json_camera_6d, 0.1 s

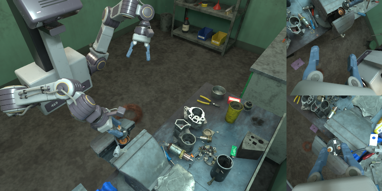R -94 122 726, 50 49 71, 22 72 -66, 31. L -21 -167 852, -17 96 21, -98 -15 -13, 72. Base. Camera 919, -1 -72 -69
{"right": {"position": [-0.094, 0.122, 0.726], "rotation": [0.835, -0.486, -0.258, 0.218, 0.723, -0.656], "gripper": 0.031}, "left": {"position": [-0.021, -0.167, 0.852], "rotation": [0.097, 0.224, -0.970, -0.980, -0.146, -0.132], "gripper": 0.072}, "base": [0.000, 0.000, 0.000]}

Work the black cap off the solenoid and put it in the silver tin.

{"right": {"position": [-0.093, 0.111, 0.716], "rotation": [0.849, -0.486, -0.208, 0.215, 0.677, -0.704], "gripper": 0.000}, "left": {"position": [-0.021, -0.167, 0.852], "rotation": [0.097, 0.224, -0.970, -0.980, -0.146, -0.132], "gripper": 0.072}, "base": [0.000, 0.000, 0.000]}
